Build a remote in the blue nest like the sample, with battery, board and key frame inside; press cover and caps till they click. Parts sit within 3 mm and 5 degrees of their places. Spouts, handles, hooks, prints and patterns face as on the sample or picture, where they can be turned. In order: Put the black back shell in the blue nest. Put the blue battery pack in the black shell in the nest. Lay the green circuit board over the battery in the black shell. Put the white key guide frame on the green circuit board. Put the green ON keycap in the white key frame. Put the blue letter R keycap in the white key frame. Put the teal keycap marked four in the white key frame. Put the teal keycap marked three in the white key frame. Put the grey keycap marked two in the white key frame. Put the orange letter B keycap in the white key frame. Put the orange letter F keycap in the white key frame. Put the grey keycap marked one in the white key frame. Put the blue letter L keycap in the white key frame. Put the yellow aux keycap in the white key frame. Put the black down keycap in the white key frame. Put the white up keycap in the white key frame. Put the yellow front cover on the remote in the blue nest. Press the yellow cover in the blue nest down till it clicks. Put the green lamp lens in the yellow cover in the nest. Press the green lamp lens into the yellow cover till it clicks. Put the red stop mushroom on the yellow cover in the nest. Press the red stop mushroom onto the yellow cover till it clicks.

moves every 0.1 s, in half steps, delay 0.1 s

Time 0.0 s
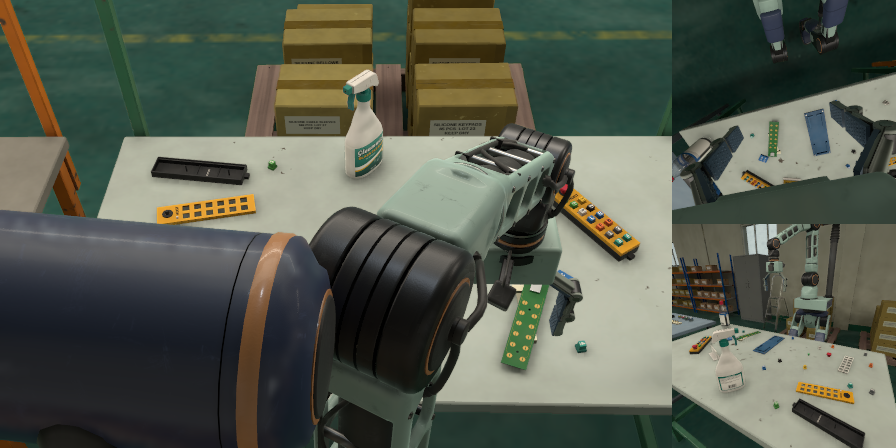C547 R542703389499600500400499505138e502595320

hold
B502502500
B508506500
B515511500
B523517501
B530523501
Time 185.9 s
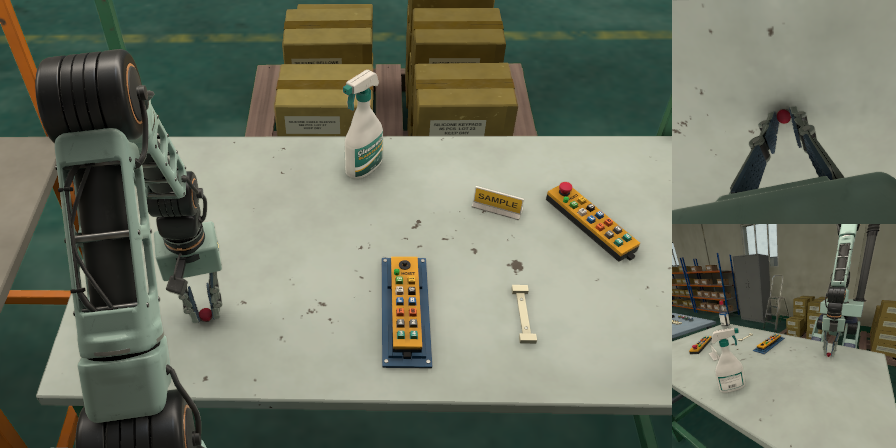C547 R433768447501600500402501479022e433621405

hold
R500482500
R500458500
R502434500500502500500
R510420503
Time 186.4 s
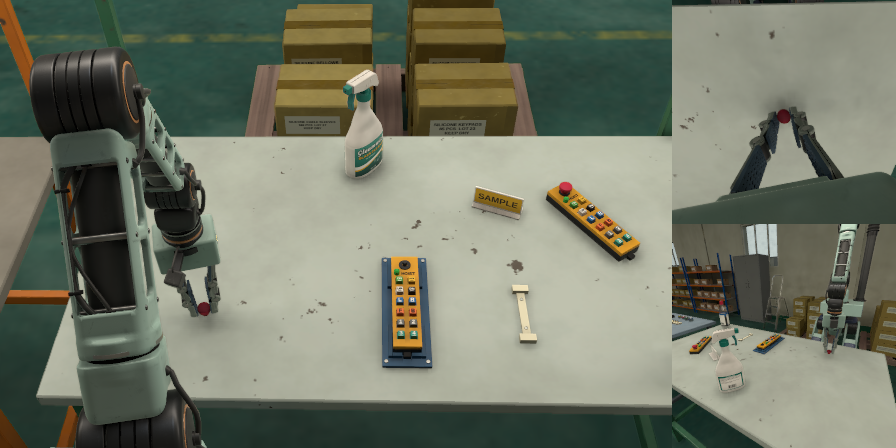C547 R433762447501600500402500479022e433618402

R536422509500504500500
R561438515498508500500
R584464520498508500500
R594488523500508500500
R600500524500508500500
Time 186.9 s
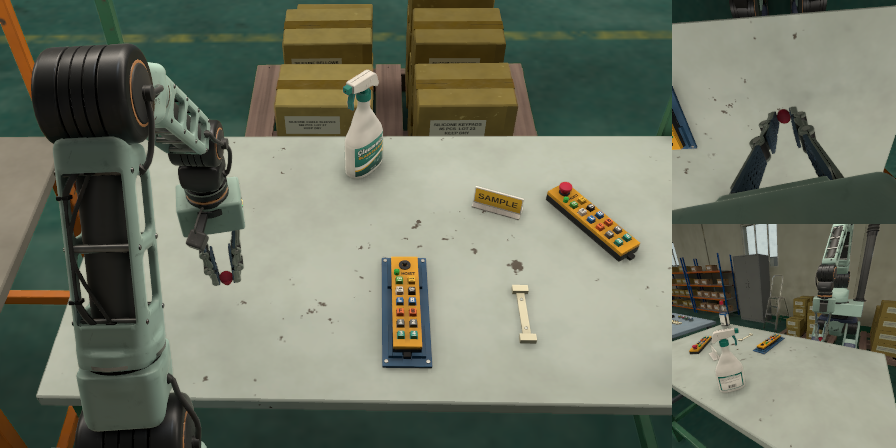C547 R445746450500600499401500484021e439610392

R598500524500508500500
R598500524500508500500
R598500524500508500500
R598502524500508498500
R598500524502506498500
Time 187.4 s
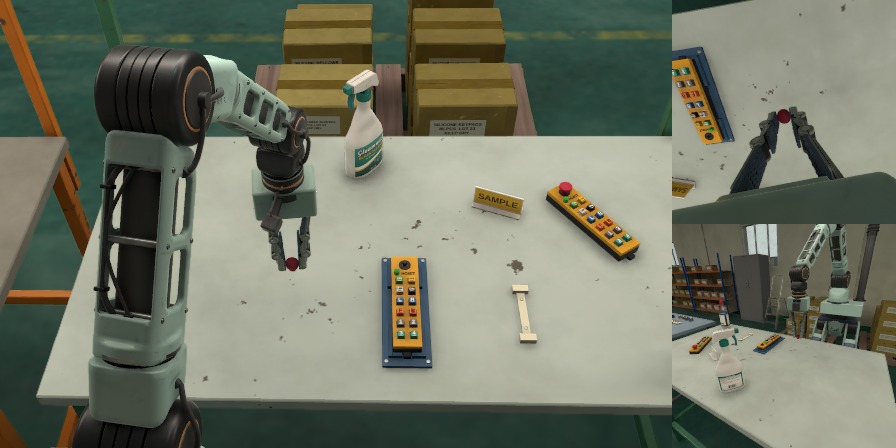C547 R475746457499600499400499492021e451615397

R600500524502506500500
R598500522500508500500
R598500524500508498500
R599502526502508498500e540538524
R598506524502508500500
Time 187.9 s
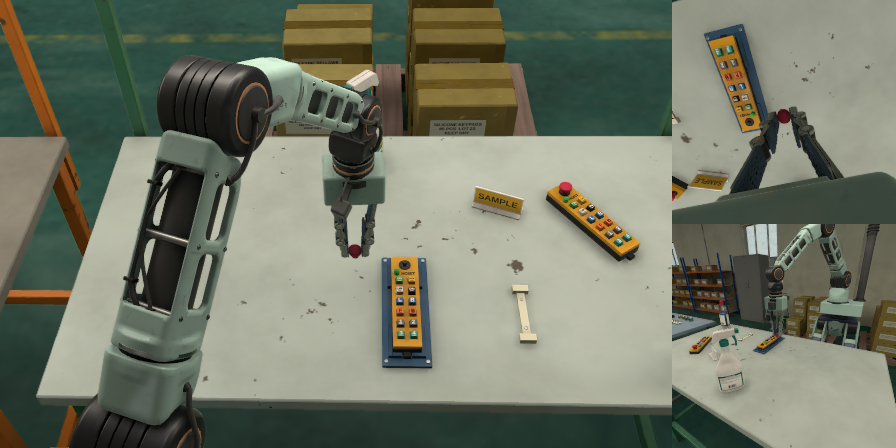C547 R502746464500600499400500499021e464623403

R590512523502506500500
R573530518502504498500
R546544511
R521542505500502498500
R505530503
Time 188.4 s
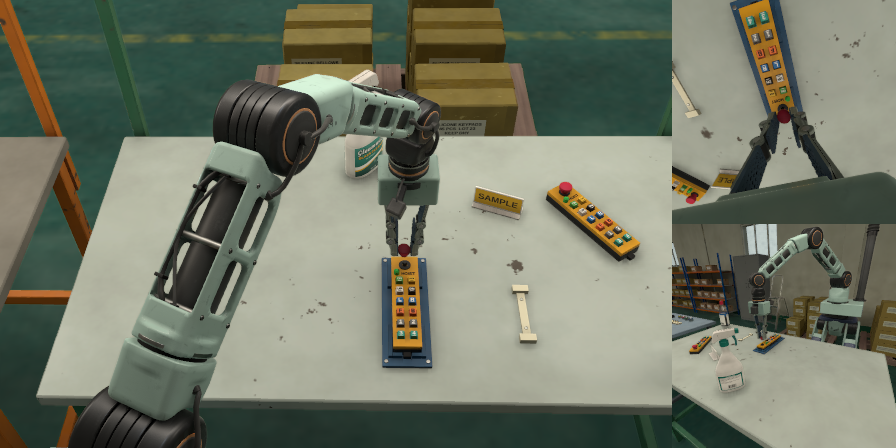C547 R520752468499600499400499503021e475635409

R500516500
R500506500
R500502500
hold
R498500500500500500497
hold
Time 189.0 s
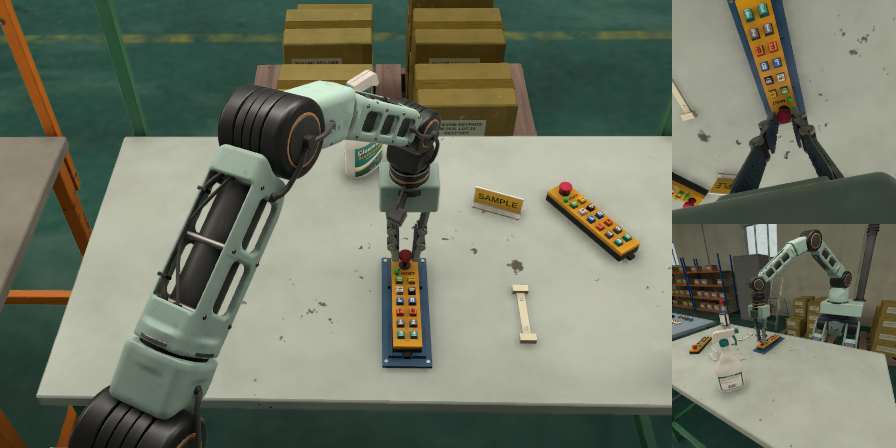C547 R521757468500600499400500504023e476638411

R500500500500500500506
hold
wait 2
R500502500502500502500
R500504500
R500506498
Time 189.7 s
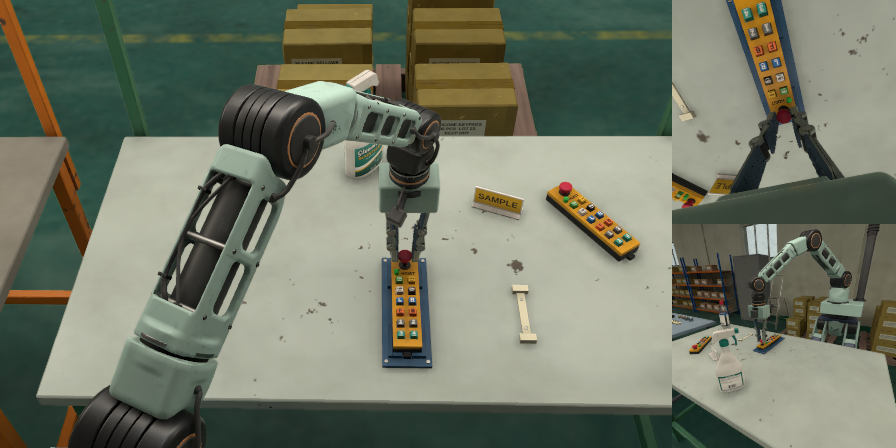C547 R521757468500600500400500504023e477638410

R500510500
R500512500
R500508500
R500504500500500500510
R500502500500500500508
